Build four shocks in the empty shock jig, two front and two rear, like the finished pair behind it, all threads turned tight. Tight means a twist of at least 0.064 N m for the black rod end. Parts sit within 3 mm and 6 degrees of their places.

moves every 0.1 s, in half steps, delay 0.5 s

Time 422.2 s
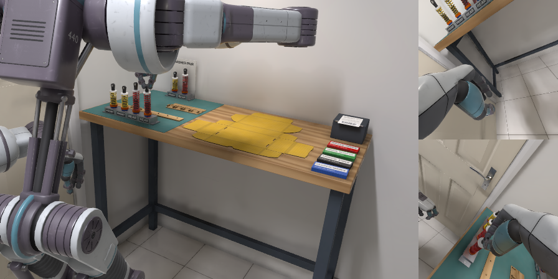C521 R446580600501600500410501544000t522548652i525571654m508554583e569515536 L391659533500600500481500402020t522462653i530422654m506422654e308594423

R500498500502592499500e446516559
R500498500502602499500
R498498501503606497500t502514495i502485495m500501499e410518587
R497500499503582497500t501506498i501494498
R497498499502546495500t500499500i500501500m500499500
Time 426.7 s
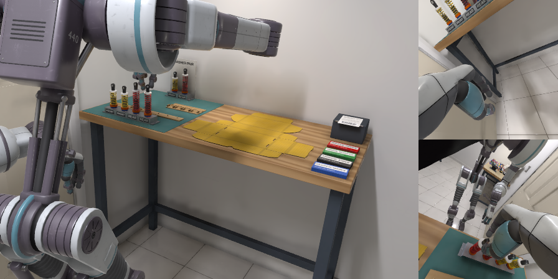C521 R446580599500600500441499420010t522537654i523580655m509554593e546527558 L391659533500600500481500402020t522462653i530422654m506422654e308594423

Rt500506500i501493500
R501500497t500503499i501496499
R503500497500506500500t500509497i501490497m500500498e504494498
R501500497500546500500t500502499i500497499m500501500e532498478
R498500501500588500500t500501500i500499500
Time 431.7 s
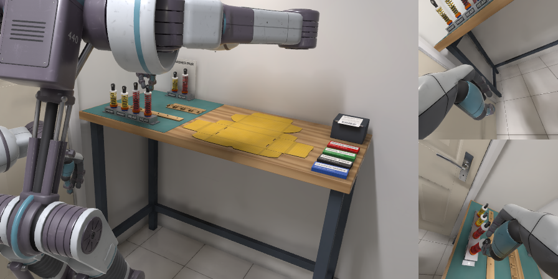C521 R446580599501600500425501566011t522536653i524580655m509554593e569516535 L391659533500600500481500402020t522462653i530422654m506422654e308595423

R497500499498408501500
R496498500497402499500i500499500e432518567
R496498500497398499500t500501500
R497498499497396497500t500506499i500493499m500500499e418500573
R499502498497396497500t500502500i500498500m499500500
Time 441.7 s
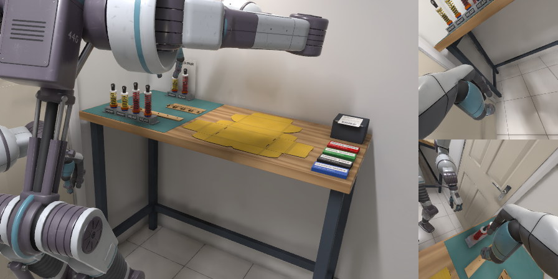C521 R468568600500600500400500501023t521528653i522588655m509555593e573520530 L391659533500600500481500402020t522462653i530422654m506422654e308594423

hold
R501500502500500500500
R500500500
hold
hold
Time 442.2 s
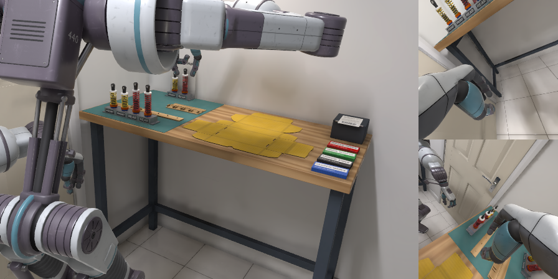C521 R483565601500600500402500518023t521528653i522588655m509555593e581518516 L391659533500600500481500402020t522462653i530422654m506422654e308594423

hold
hold
hold
hold
hold
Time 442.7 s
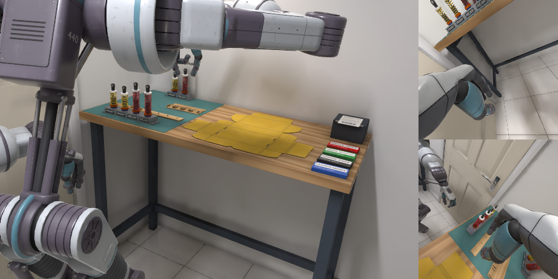C521 R483565601500600500402500518023t521528653i522588655m509555593e581518516 L391659533500600500481500402020t522462653i530422654m506422654e308594423

hold
hold
hold
hold
hold
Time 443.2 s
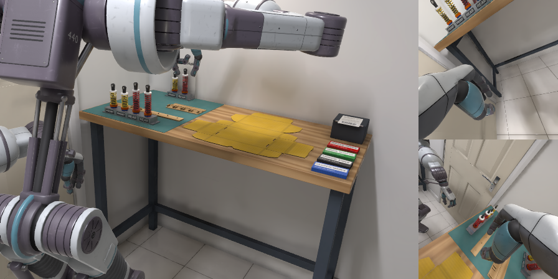C521 R483565601500600500402500518023t521528653i522588655m509555593e581518516 L391659533500600500481500402020t522462653i530422654m506422654e308594423

hold
hold
hold
hold
hold
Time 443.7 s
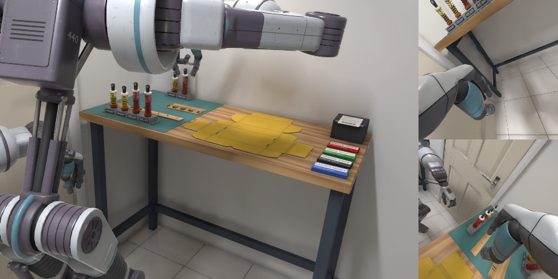C521 R483565601500600500402500518023t521528653i522588655m509555593e581518516 L391659533500600500481500402020t522462653i530422654m506422654e308594423

done
